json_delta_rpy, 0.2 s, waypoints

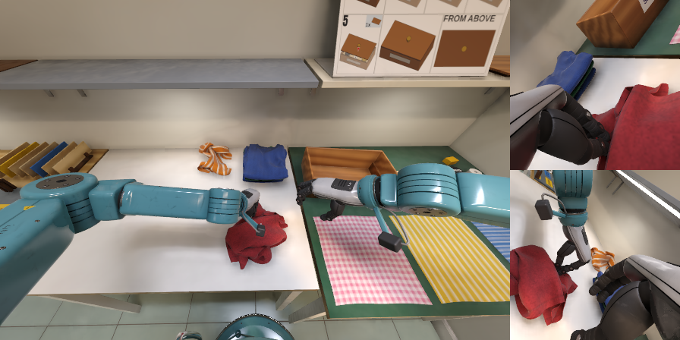R 392 -155 952, 11 13 -98, 64 75 17, 52, tips 15 13 124, 21 80 125, 4 81 126. L 444 8 838, 0 0 -100, -93 38 1, 0, tips 15 -38 125, 22 -50 126, 4 -48 126. Base. Head -1 46. Camera 158 -1 1339, 70 -1 -72, -2 -100 0

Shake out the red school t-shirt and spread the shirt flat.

{"right": {"thumb": {"thumb_x": -0.2, "thumb_y": -0.1, "thumb_z": 0.0}, "index": {"index_x": 0.0, "index_y": -0.1, "index_z": -0.5}, "middle": {"middle_x": 0.0, "middle_y": -0.5, "middle_z": 0.5}}, "left": {"thumb": {"thumb_x": 4.1, "thumb_y": -33.7, "thumb_z": -16.4}, "index": {"index_x": -4.1, "index_y": 21.7, "index_z": -10.7}, "middle": {"middle_x": 1.8, "middle_y": 11.2, "middle_z": -6.8}}}
